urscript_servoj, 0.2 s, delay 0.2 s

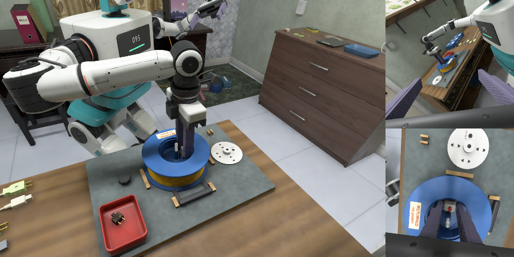R joints 105 51 -93 90 -81 98 -12, 497 -297 860, 0 0 -100, 78 -63 0, 31. L joints -2 73 40 109 -29 87 -72, 323 271 1068, 12 -96 -26, -91 0 -42, 128. Torso joints 194. Base. Camera 676 -695 1282, -29 73 -62, 92 40 4
servoj([1.8259, 0.8889, -1.6181, 1.5647, -1.4093, 1.7189, -0.2100]) # right
rq_move(194) # right
servoj([-0.0324, 1.2804, 0.6962, 1.9071, -0.5002, 1.5105, -1.2616]) # left
rq_move(0) # left
set_torso([0.194])
set_base([0.000, 0.000, 0.0000])

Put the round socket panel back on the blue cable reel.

servoj([1.8494, 0.8773, -1.6051, 1.5450, -1.3949, 1.7524, -0.2087]) # right
servoj([-0.0333, 1.2788, 0.6969, 1.9076, -0.5010, 1.5112, -1.2616]) # left
set_base([0.000, 0.000, 0.0001])
